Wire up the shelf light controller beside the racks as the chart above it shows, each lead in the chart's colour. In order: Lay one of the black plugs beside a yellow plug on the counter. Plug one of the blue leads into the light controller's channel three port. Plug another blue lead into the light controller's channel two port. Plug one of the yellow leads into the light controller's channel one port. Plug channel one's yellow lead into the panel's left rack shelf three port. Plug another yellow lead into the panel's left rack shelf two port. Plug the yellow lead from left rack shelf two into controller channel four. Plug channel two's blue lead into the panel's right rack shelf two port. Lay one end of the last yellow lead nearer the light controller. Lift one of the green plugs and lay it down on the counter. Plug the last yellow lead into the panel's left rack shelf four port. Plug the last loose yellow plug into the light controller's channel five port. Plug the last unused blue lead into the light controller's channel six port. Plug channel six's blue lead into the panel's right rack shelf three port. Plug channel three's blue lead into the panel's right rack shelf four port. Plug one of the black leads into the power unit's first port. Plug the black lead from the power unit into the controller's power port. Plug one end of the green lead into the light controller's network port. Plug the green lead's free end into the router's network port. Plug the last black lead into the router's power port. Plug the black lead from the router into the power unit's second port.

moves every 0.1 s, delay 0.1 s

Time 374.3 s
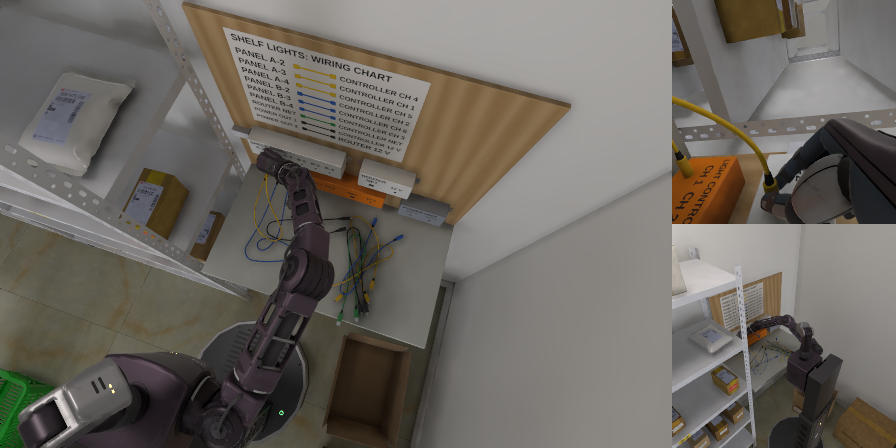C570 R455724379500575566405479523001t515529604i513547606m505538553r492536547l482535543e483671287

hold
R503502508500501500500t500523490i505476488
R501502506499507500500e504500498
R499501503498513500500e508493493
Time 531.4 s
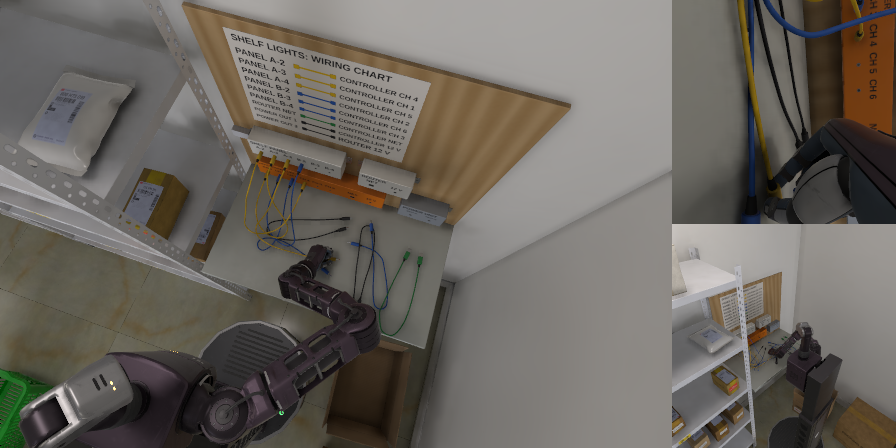C570 R494777320563577504503492600002t511528604i513549606m505537562r492534555l482533550e510705262

R499499498t502508498i502489496m500500497l501500498
R499498498m500500497r500500498l501500498
Rr500500498
Rt502506498i501494498m500500497r500500498l500500498
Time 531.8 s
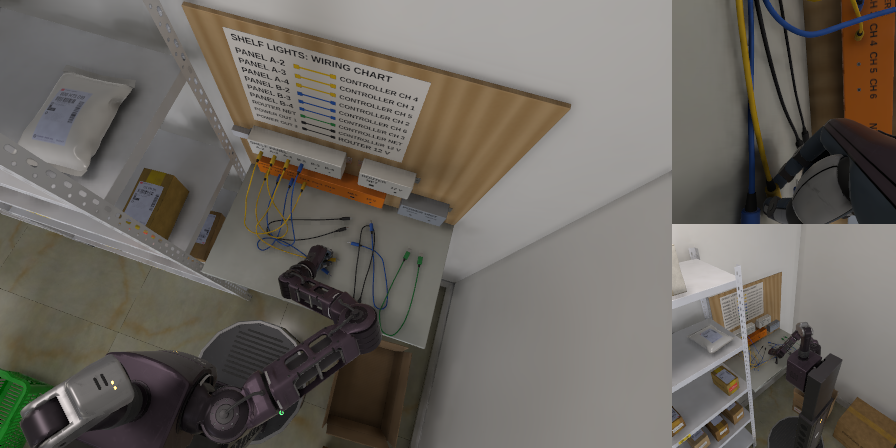C570 R494777319563578504503493600002t511527604i514547606m505537558r492534552l483533547e511704262

R499499500t502506499i501495499r500500498
Rm500500499r499501499l500501499
Rt501506499l500501500
Rm500500501
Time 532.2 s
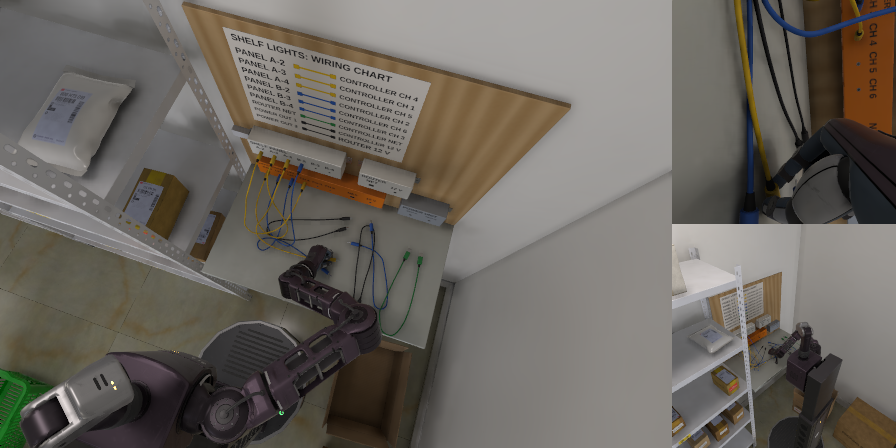C570 R494777319563578504503493600002t512527605i514548606m505537556r492534550l482533545e511704262

hold
R499501500
Rt500505499i500496499
R499501500t500502500i500499500
Rt501499500i500501500
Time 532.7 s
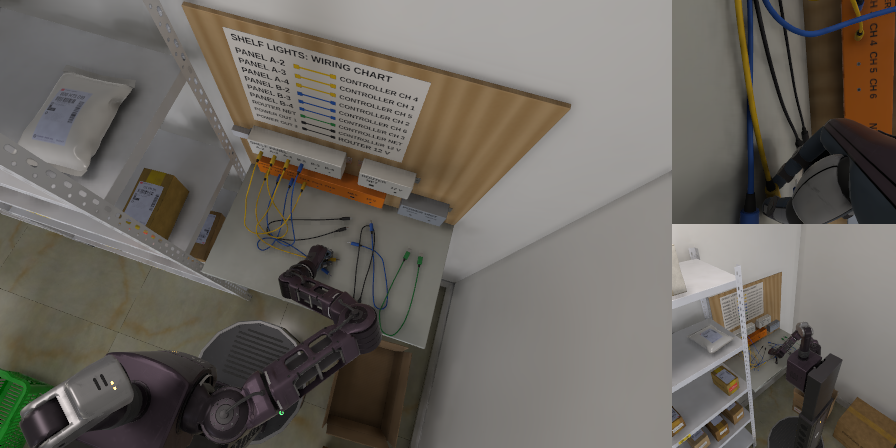C570 R494777319563577504503493600002t511527605i514548606m505537557r491535550l482534546e511704262

Rt501496500i500503500
Rt501494500i500505500
Rt501494500i499509499m500500502r500500502l500500501
Rt502494500i499508499l500499503
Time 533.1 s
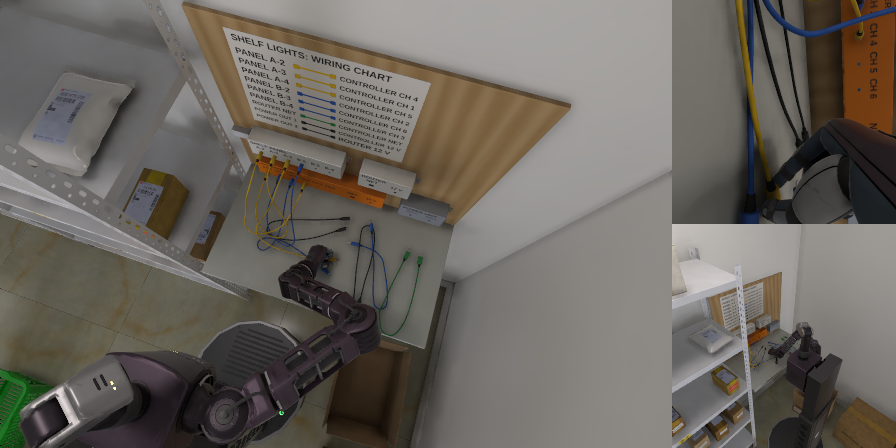C570 R494777319563577504503493600006t511525605i514550606m505537557r491535550l482534546e511704262

Rl500499503
R499501499t503496500i499500500m500500502r500500502
R499502499t504497500i500498500l500500501
R499504499t503504500i500495500m500500504r500499503l500500502
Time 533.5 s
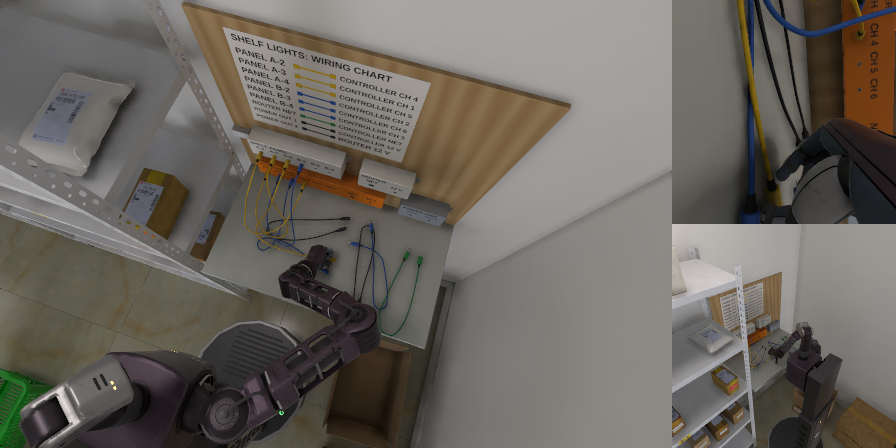C570 R494777320563577504503493600013t511521604i513557605m505537559r491535553l482533549e511704262

Rt502503501i500494500m500500503
Rt503503501i500495500
Rt503504501i501493500
Rt503506500i501492499
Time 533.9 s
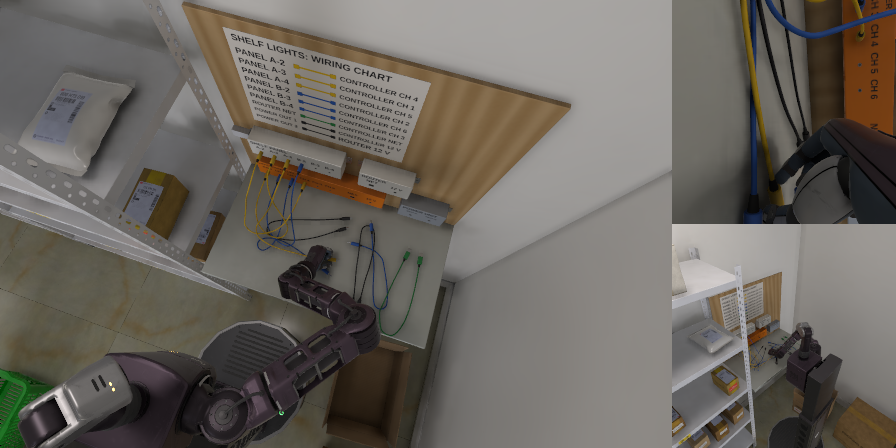C570 R494777319563577504503493600010t509522604i513554606m505537562r491534556l482533550e510705262

Rt503507500i501491499
Rt503507500i501490499
Rt503506500
Rt503502499
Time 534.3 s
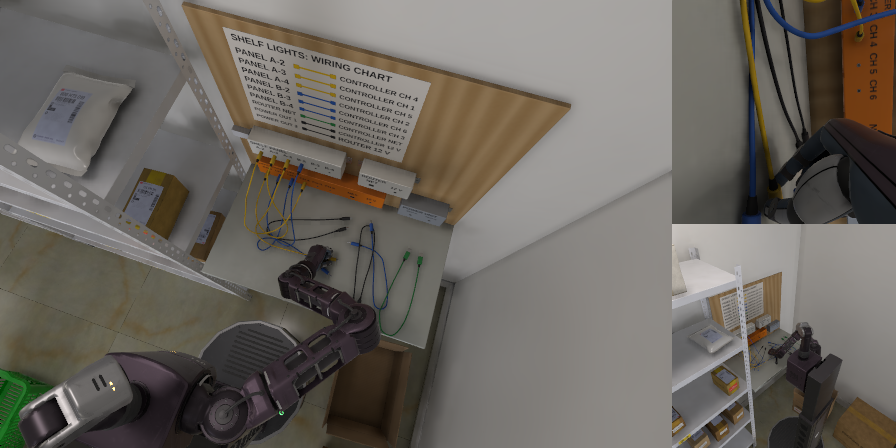C570 R494777320563577504503493600003t510527605i513550607m505537562r491534556l482533550e510705262

Rt504507498i502489497m500500499r500500499l501500499
R500503499t504510497i503486495m500500497r500500497l501500498
R500501499i502487495
R500499499t503511497i502486495m500500497l501500498
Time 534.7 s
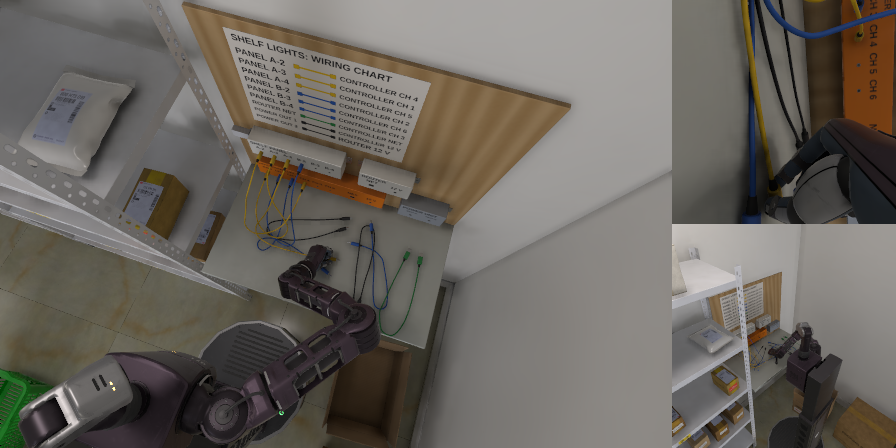C570 R494777320563577504503492600002t510529605i513549607m505537561r491534555l482533550e510705262

R500498499t502510497m500500497r500500498l501500498
hold
Rt502508498i502490497m500500497r500500498l500500498
Rt502507498i501492498r500501498
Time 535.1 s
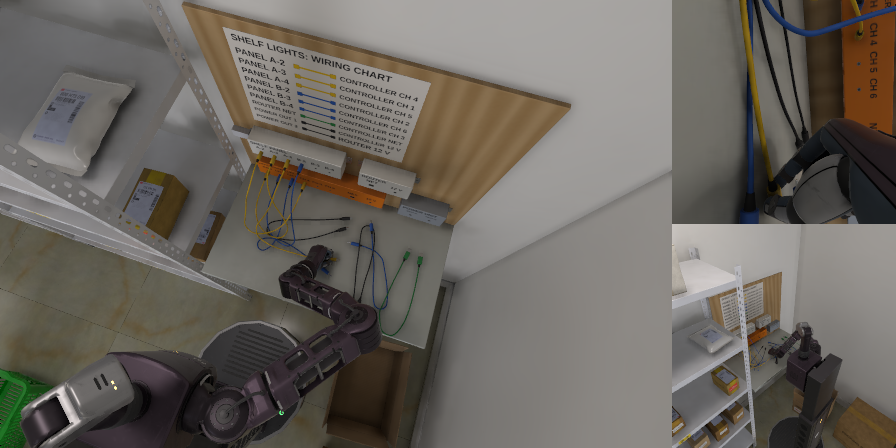C570 R494777319563578504503493600001t511528605i513548606m505537558r492534552l483533547e511704261

Rm500500499l500501499
R499498500
R499496499t501508498m500500501
R498492499500497501500
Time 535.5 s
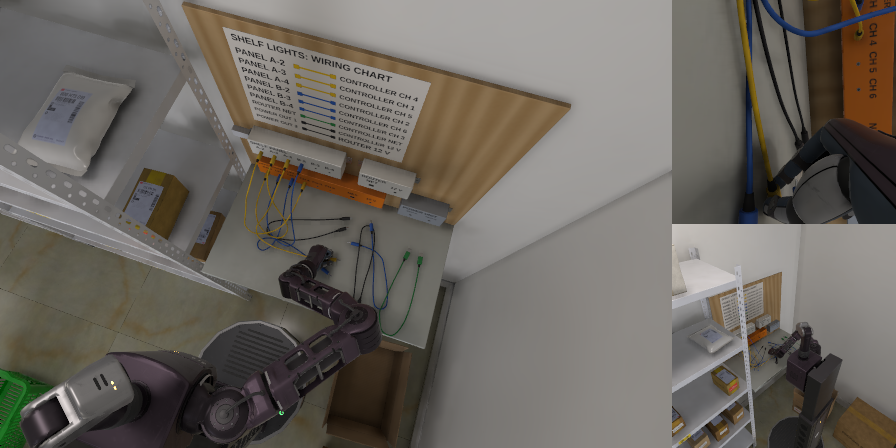C570 R494777319563578504503493600002t511528605i513548607m505537556r492534550l482533546e511704261

R497487499501492501500
R496477498502487501500e512480484
R493464498502483501500e516474476
R490452500501481502500e517476468
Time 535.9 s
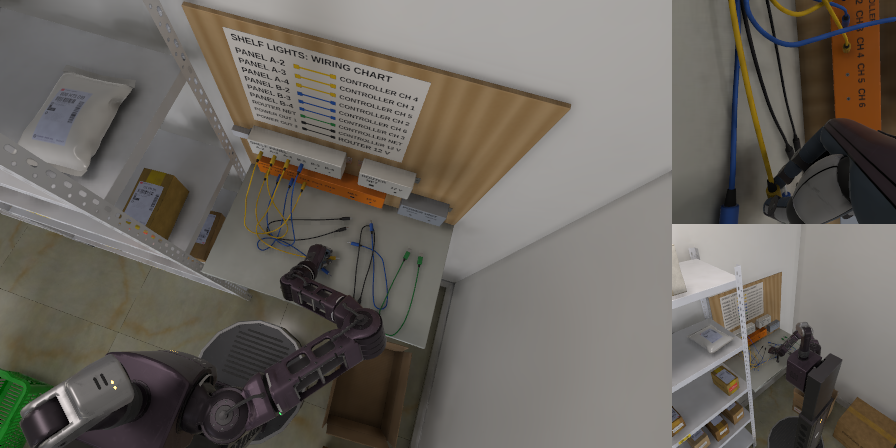C570 R493772319561578510493492599002t511528605i513548607m505537557r492535550l482534546e513700258

R487447502501480502500e515476468
R487447507502480502500t502509497i502491497
R485452512502480502500t502510497i502490497
R486461517502481502500m500500499l500500499
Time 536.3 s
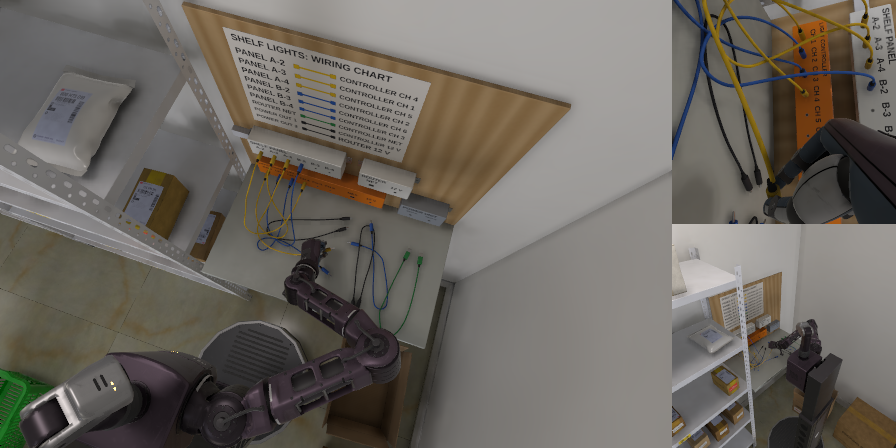C570 R489752321554579528467490594002t511528605i513547606m505537557r492535550l482534546e519690246

R486469523502480502500t502511497i501489496m500500498r500501499l500501499
R488480528502480502500r500501498
R490491533502480502500m500501498l500501499
R492503537502480502500
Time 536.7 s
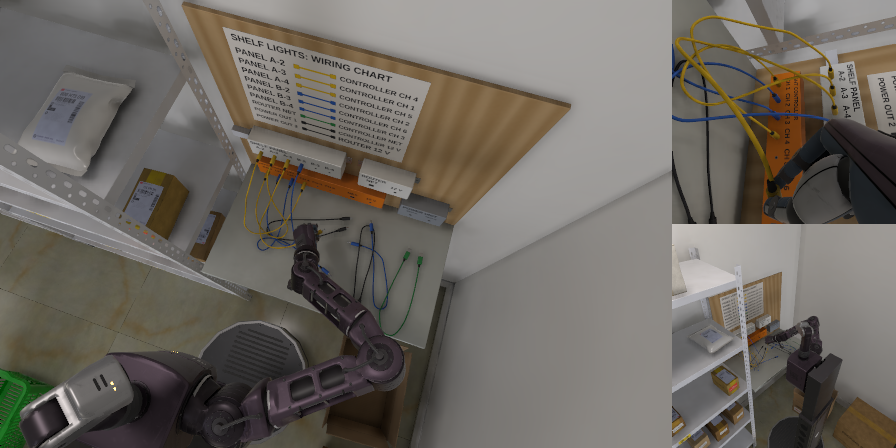C570 R483739330543580543443486581002t510528605i513547606m505537555r492535549l482534545e519683245

R494513540502480502500
R495522542501480502500
R498527543501480502500
R500529541502481502500
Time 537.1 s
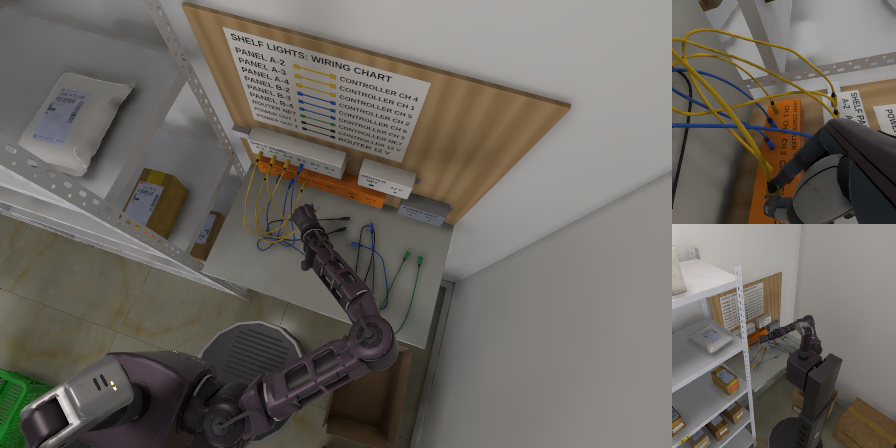C570 R481743346527579554424483562002t510528605i513547606m505538554r492535548l482535544e514682256

R503528538502481502500e474519541
R504523530502483501500e477523533
R503514519501486501500e482519523
R501505510501492501500e490513512
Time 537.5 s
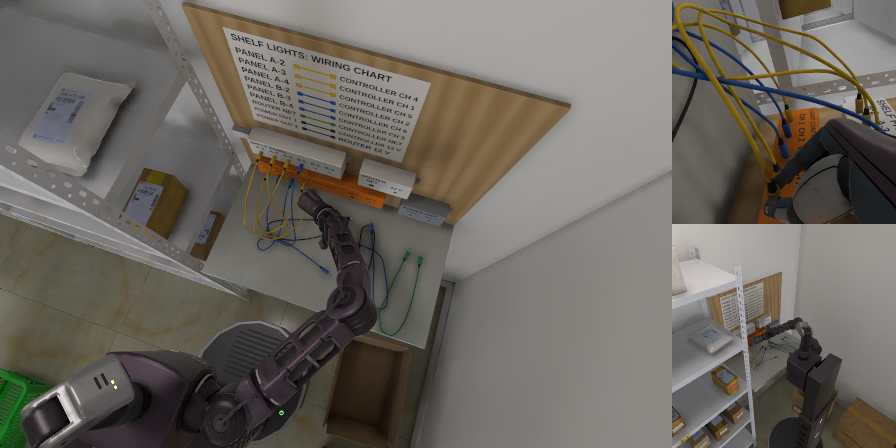C570 R482754362510579561411480540002t510528605i513547606m505538554r492535548l482535544e505687272

hold
R499500500t502509498i501492498
R499499499500500499500t502508498i501493498m500499501r500500501
Rm500499502l501499501
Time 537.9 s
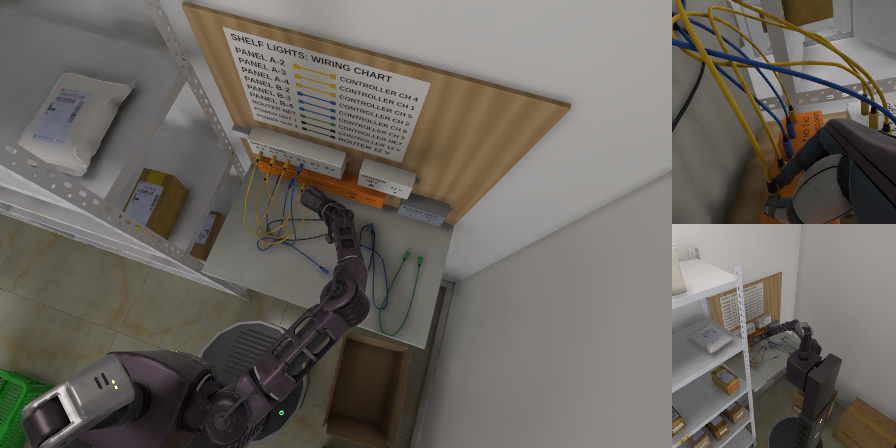C570 R482755365504578562408478533002t510528605i513547606m505538554r492535548l482535544e502690275

Rr500499502
Rm500500502l500499501
hold
Rt503511497l500500501
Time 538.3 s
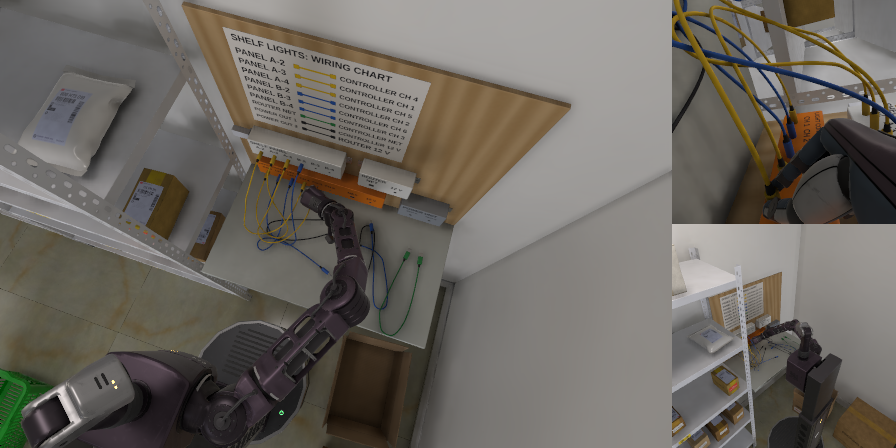C570 R482755365505578562408479533002t510526605i514545606m505537556r492534550l482534545e502690275

R498499499501502500500t503512497i501494498
R497499499502503499500l501500500
R498499499502503499500m500500499r500501499
Rt503513497
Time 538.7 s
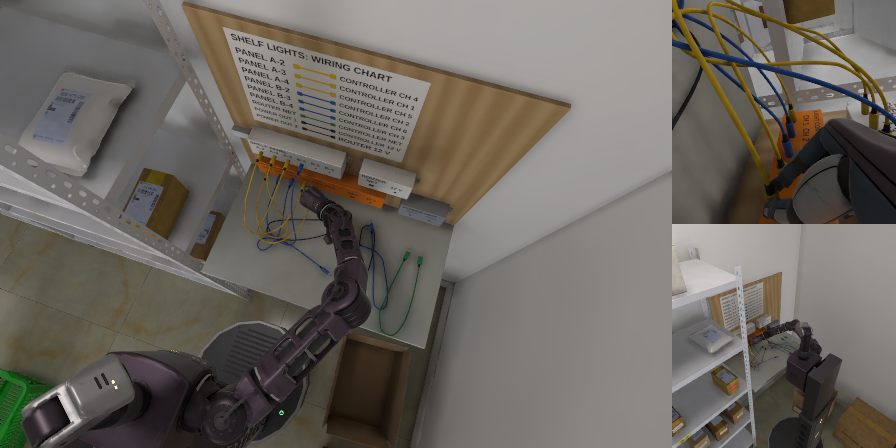C570 R482755365507577563409479535002t510526605i514545606m505537557r492534550l482534546e503690274

R499499500
R499499501500499500500
R499499502
R500499502500498500500
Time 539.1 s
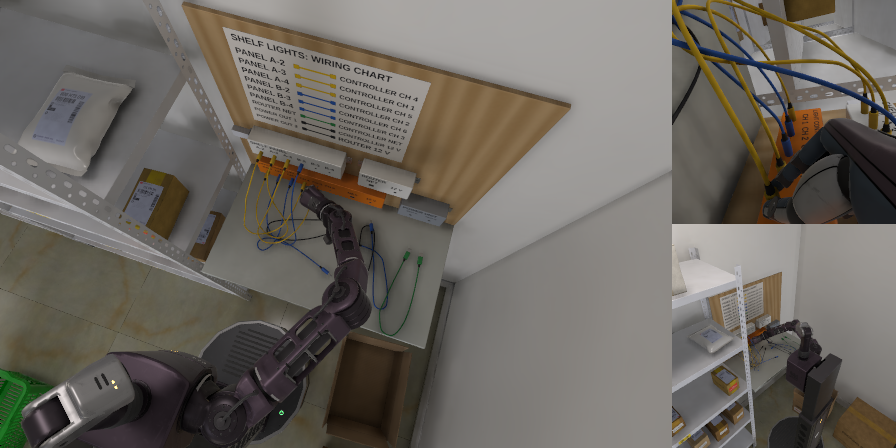C570 R482755365507577563409479535002t510526605i514545606m505537556r492535550l482534545e503690274

R500499502501498500500
R500499502501497500500
R500499503501497500500
R501500503500497499500
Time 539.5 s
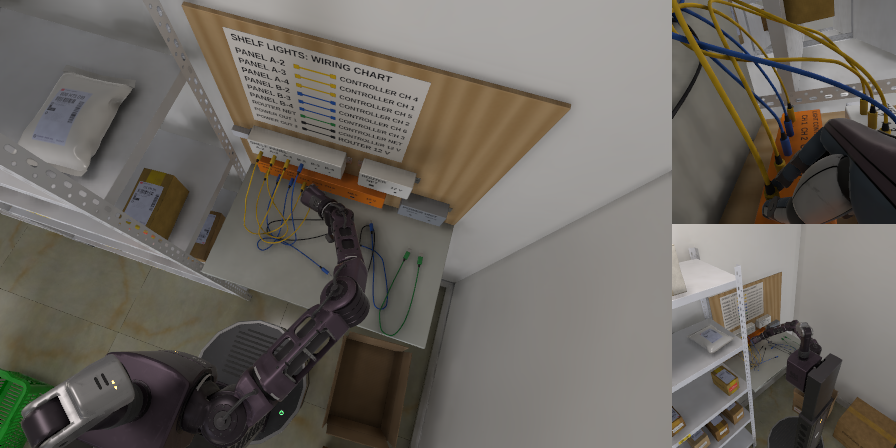C570 R483755366505576564408479532002t511526605i514545606m505537556r492535550l482534545e502691275

Rt502514496i501493498m500500499l500501499
R500500502t502516495i501492497r500500499
Rt502517495i501491497m500500498r500501498l500501499
Rt502517494i502489496l500500499
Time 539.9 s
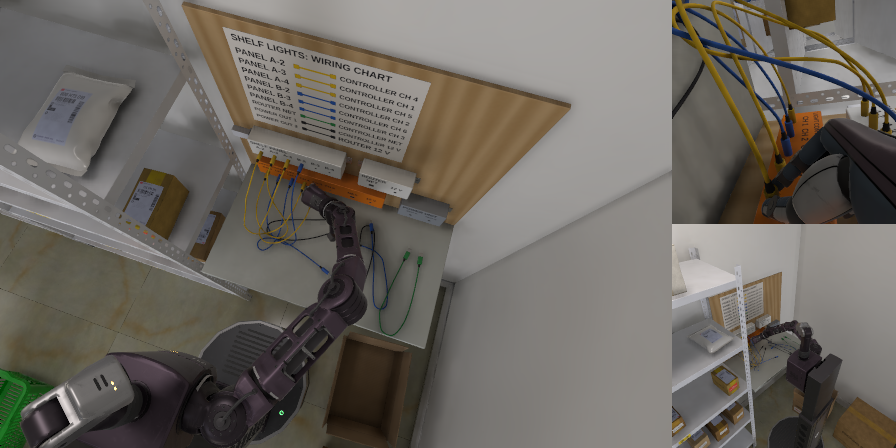C570 R483755366504577564407479530002t511527605i514546606m505537555r492535549l482535545e501692276

Rt502518494i502488495m500501498l500500499
Rt503526490i503481492
R500500502t504528488i504479490r500500499
R500499503501500500500t504529488
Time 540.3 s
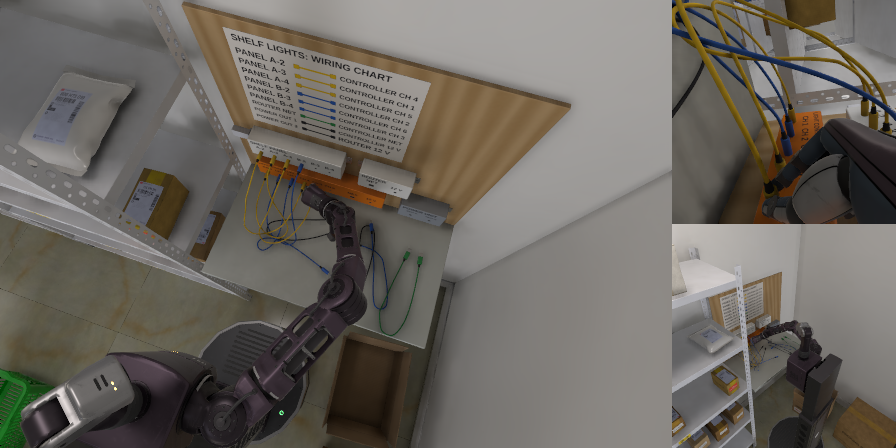C570 R483755366504577564407479530002t511527605i515545606m505538553r492536548l482535543e501692276

R500499504501499500500t503526489i503477489
R501500505501497500500i504475488
R502501507501495499500l500500499e494512506
R503501508502493499500e492516507
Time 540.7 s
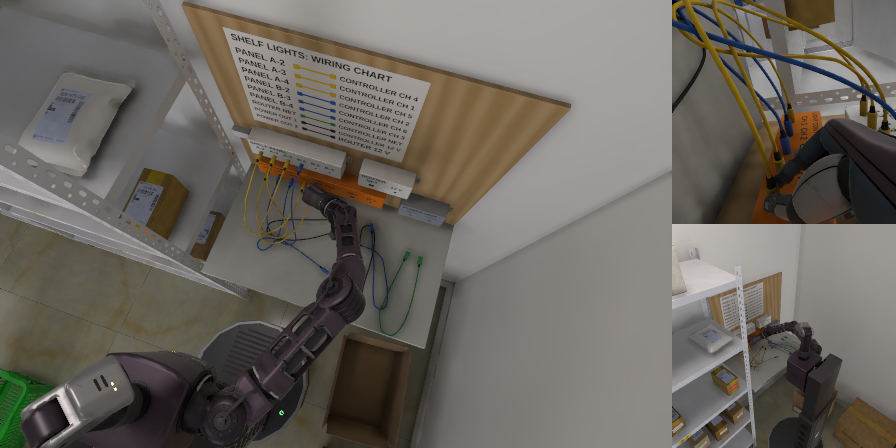C570 R483755367502576565406479527000t512530605i514547607m505538553r492536547l482535543e500693277

R504500509502492499500
R504500510502492499500
R503501512502494499500
R503502511501497500500t497523490
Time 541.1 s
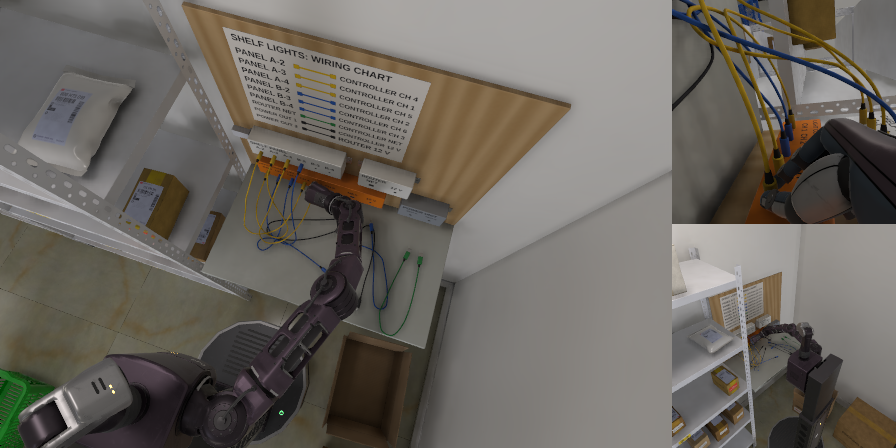C570 R484754369495575566404479516000t516531604i514548607m505538553r492536547l482535542e497698280

Rt499522490i504473487
R500502505500504500500
R497501502498511500500e516491487
R495501499497515500500
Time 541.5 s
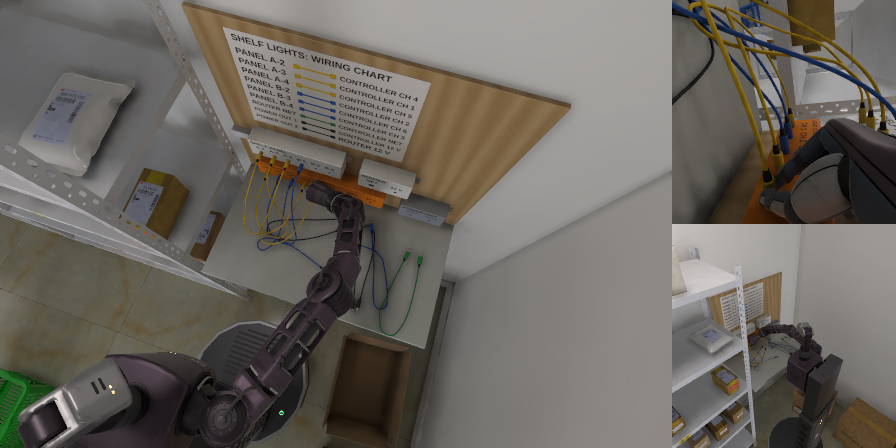C570 R485754370496575566404479517000t517531604i514548607m505538553r492536547l482535542e495700281

R494500497497515501500
R494500496498512501500
hold
Rt503524490i504476488
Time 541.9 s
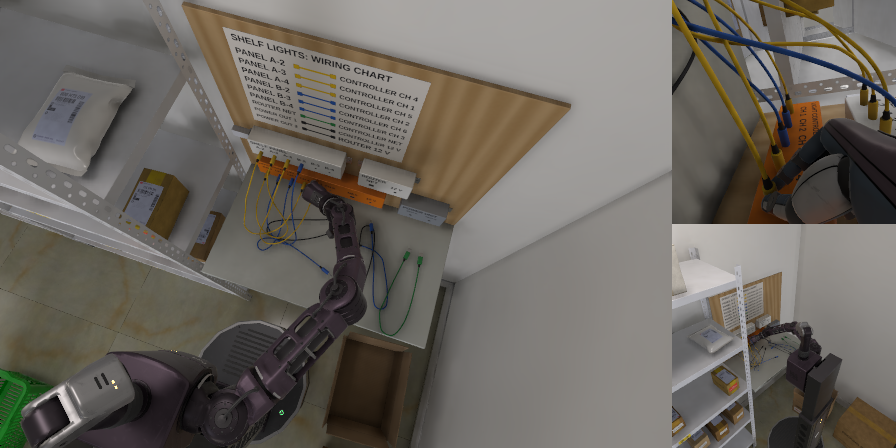C570 R484754369507577563409479536001t513529605i514546606m505538553r492536547l482535542e501695276

hold
Rt505525490
R499499499500500500500
hold
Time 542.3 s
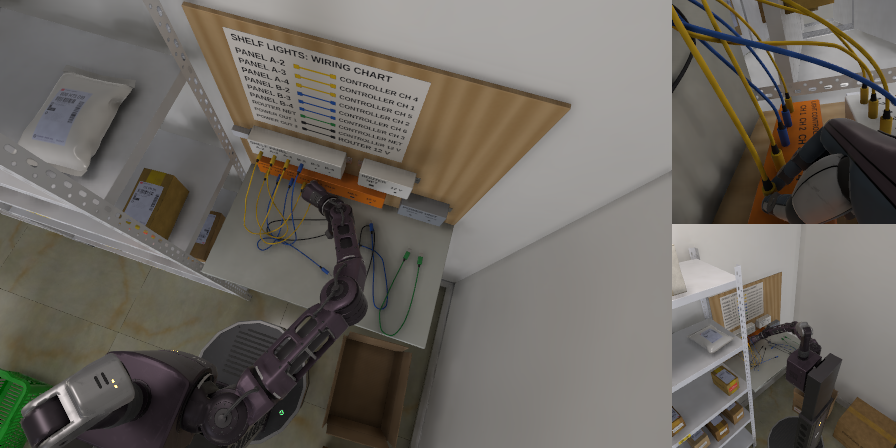C570 R484754369507577563409479536001t513529605i514546606m505538553r492536547l482535542e502694275

hold
hold
R499499499
Rt505525489i504477489
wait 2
Rt505524490i504478490
Rt503512496i502489496
Rt500499500i500501500
Rt500498500i500502500
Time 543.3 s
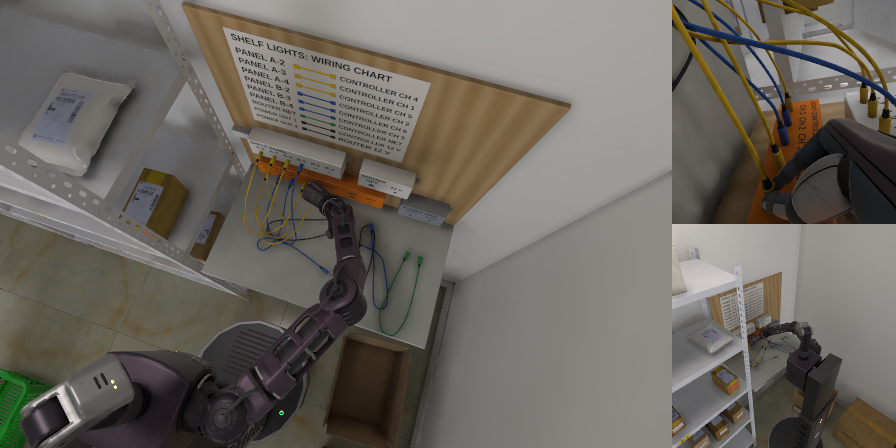C570 R484754369507577563409479536001t514529605i514547606m505538553r492536547l482535542e502694275

Rt500496500i499504500
Rt500491500i499511499m500499502r500500501l500500501
Rt500492499i499509498m500499503r500497503l500499504
Rt499497499i499506499m500499506r500498505l500499503
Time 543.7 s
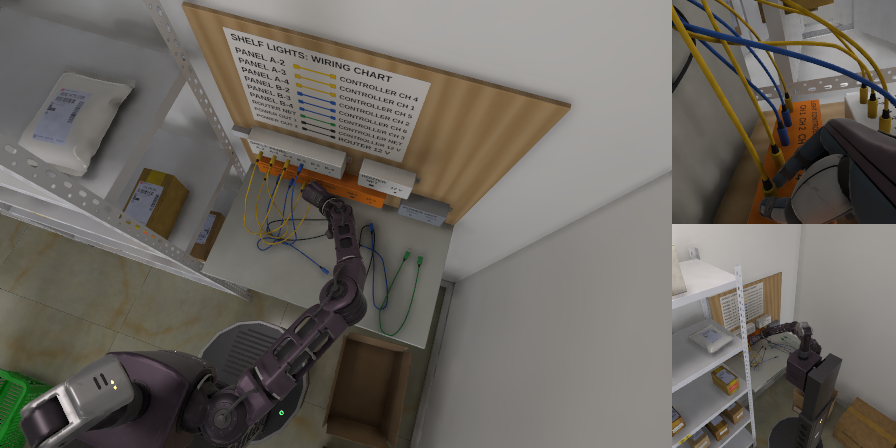C570 R484754369507577563409479536008t514524605i513552606m505538553r492536547l482535543e502694275

Ri500501500m500500504r500499503l501499505
R498496497t499502500m500500502r500500502
R497492492m500500502r500500502l501499503
R497489489499502502500i500499500
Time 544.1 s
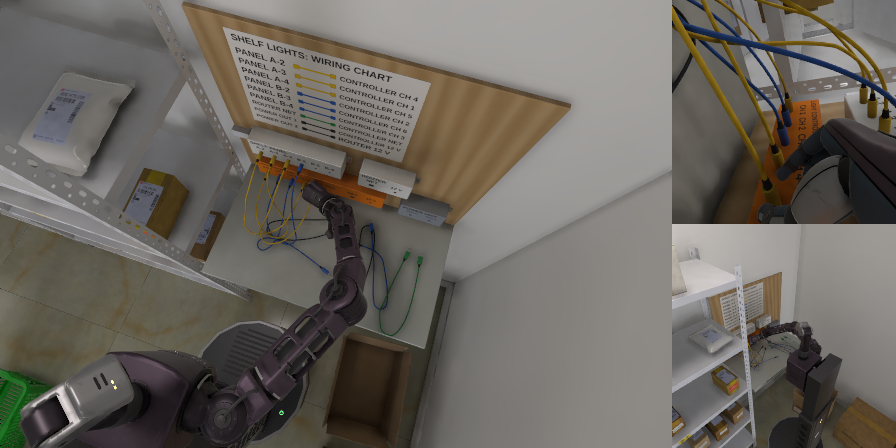C570 R484754369507577563409479536014t513521604i513558606m505537558r492534552l482533548e502694275

R498489489498504506500r500500502l500500501
R499492492497505506500m500500502r500500502l500500501
hold
Rm500500502r500500502
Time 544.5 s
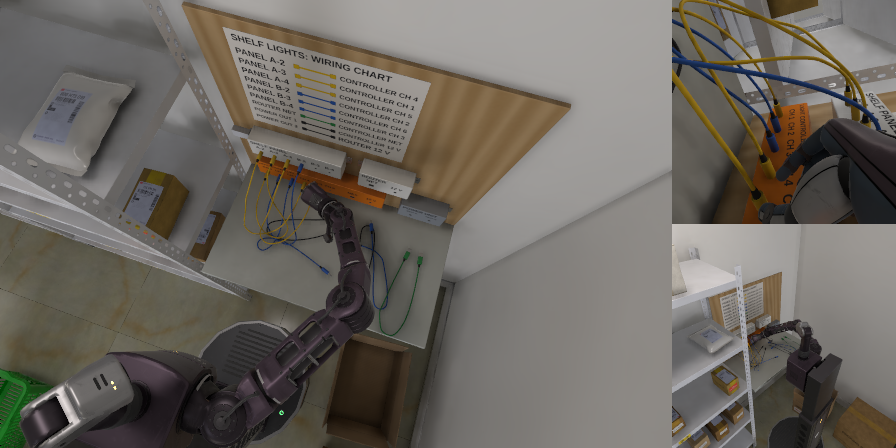C570 R484750365506579561412475541013t512522604i513557606m505537560r492534554l482533549e505690271

hold
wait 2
Rt500496501i499505501
Rt500486502i499516502
Rt500475501i500526500
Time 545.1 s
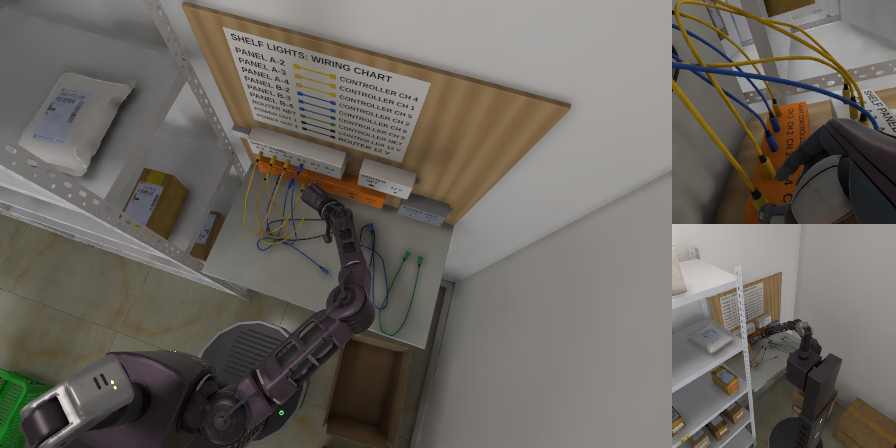C570 R484750365506579561413474542014t512521605i513558606m506537562r492534556l482533550e505690271

Rt501473498i501526497
Rt500481496
hold
Rt500496499
